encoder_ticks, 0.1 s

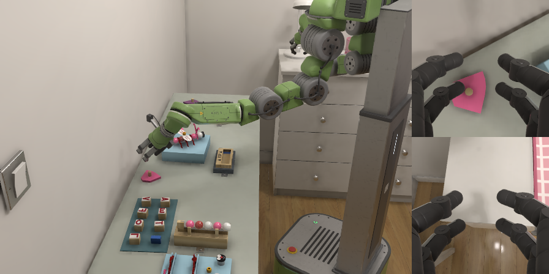R joints 35 -10 66 68 20 -105 140, 507 -558 214, 37 -53 -77, -82 -57 0, 35, tips 18 -26 146, 18 26 146, -18 26 147, -18 -26 147. L joints 55 11 56 30 60 -89 58, 534 612 98, 64 -1 -77, -1 -100 0, 36, tips 18 26 147, 18 -26 147, -18 -26 146, -18 26 147. Torso joints 663. Base. Camera -505 1657 899, 53 -72 -45, -80 -59 -1
2441,1939,2805,2822,2278,853,3641,35,18,-26,146,18,26,146,-18,26,147,-18,-26,147,2675,2173,2681,2395,2729,1034,2708,36,18,26,147,18,-26,147,-18,-26,146,-18,26,147,663,0,0,2048

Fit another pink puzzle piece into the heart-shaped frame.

2441,1940,2804,2822,2277,854,3641,35,18,-26,146,18,26,146,-18,26,147,-18,-26,147,2691,2222,2629,2369,2728,1059,2670,36,18,26,147,18,-26,147,-18,-26,146,-18,26,147,663,0,0,2048
